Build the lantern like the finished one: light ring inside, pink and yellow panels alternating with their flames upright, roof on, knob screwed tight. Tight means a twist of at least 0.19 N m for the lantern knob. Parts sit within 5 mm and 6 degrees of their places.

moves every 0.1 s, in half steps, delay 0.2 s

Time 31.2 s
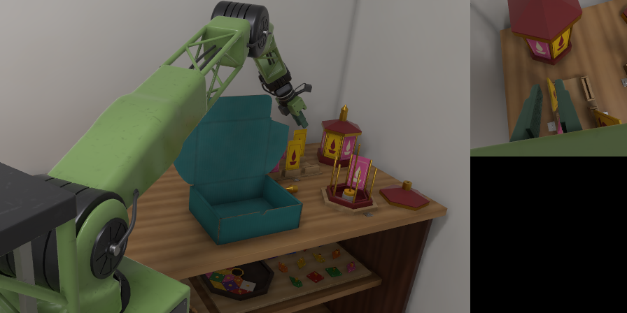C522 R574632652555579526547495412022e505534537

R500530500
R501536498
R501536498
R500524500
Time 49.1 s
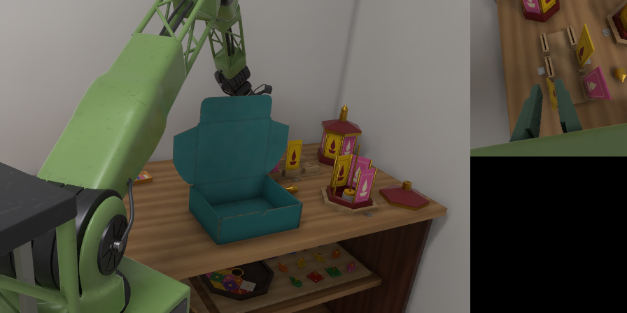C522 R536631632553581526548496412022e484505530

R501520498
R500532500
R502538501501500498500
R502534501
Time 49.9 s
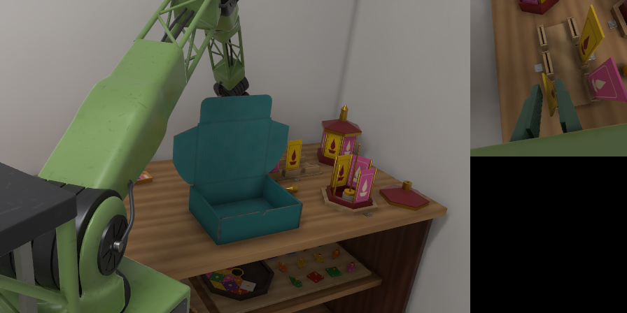C522 R537641632554580526547496412022e484511533

R500500500500500500478
hold
hold
hold
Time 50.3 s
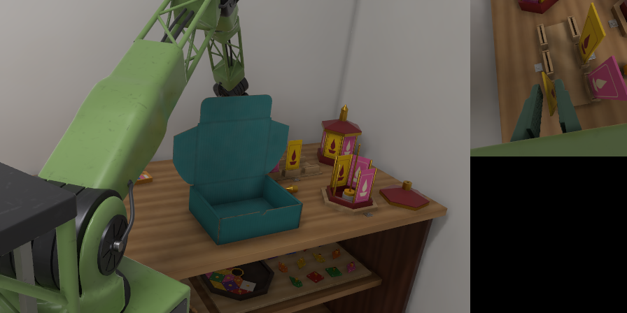C522 R536641632554580526548496412017e484511533

hold
hold
R502484501
R502466501500502500500
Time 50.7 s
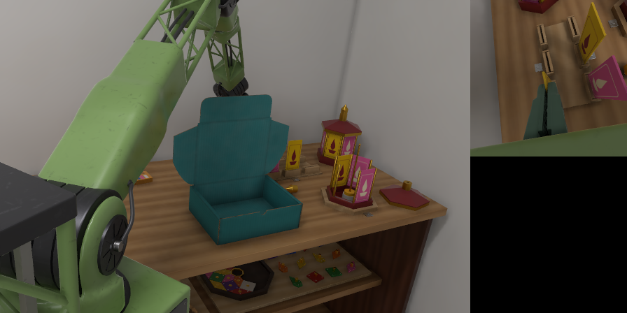C522 R536641632554580526548496412002e484511533

R501438498500510500500
R504418497500518500500
R512404490500526500500
R525400479500532500500
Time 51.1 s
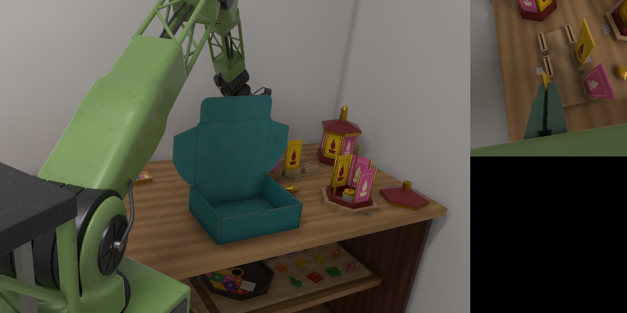C522 R537632632555580523543496410002e484507531

R541410465500536500500
R552420453501538498500
R561438439501538498500
R565452428500538500500
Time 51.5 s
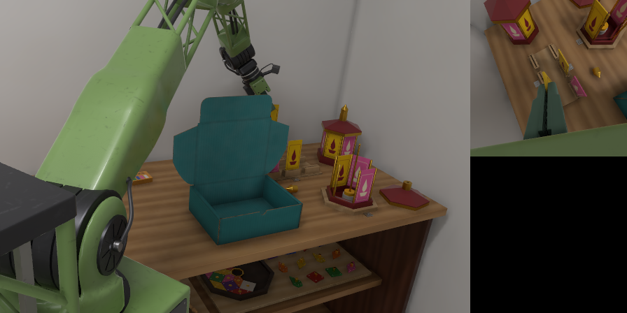C522 R543611626559580510520497402002e484498526

R570470419500538500500
R569484416501538498500
R564496412501538498500
R562506408500538500500
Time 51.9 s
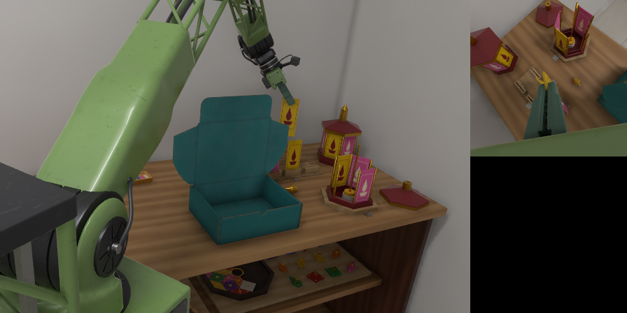C522 R558602610560580493492498400002e491492520

R560514407502538501500
R555520407502536501500
R553524408500536500500
R550530409500534500500
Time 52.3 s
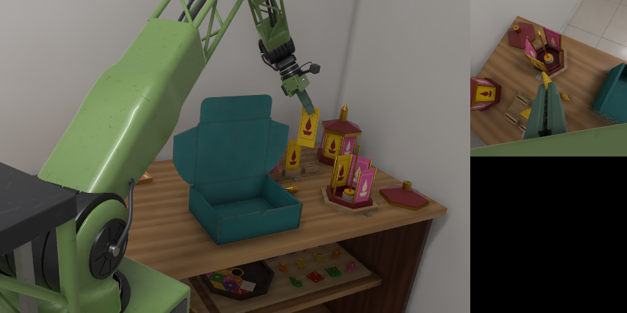C522 R572604590556580478464500407002e501489515

R550538413500520500500
R554544418
R556552428
R557562442
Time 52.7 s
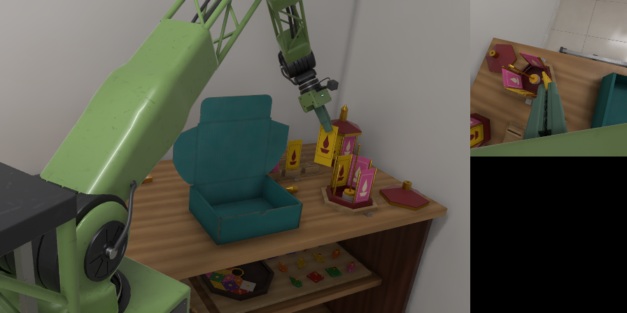C522 R583611571551580468447500415002e511488510

R559566474
R556562509
R540548523
R521528520
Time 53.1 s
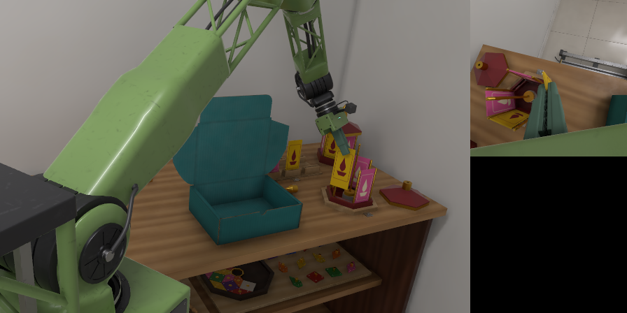C522 R596624562550580468447500415002e522492508

R507510513
hold
hold
hold
